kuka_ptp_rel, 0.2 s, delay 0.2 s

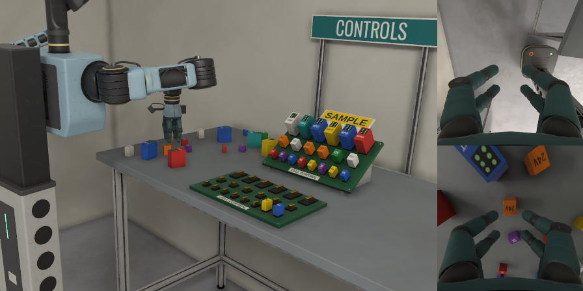R joints 95 23 -104 92 94 -78 10, 473 -55 66, 0 -1 -100, 54 84 -1, 34, tips 18 -25 131, 19 25 131, -19 25 131, -19 -25 131. L joints 114 100 -88 132 -75 112 -56, 299 378 221, 0 0 -100, 0 -100 0, 34, tips 19 25 131, 19 -25 131, -19 -25 131, -19 25 131. Torso joints 703. Base. Camera -735 -1256 541, 75 60 -28, 63 -77 2

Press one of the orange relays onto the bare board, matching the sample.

R: PTP_REL {A1 -0.03, A2 0.00, A3 -0.03, A4 -0.10, A5 0.00, A6 0.04, A7 -0.09}
R: GRIP(34.0)
L: GRIP(34.8)
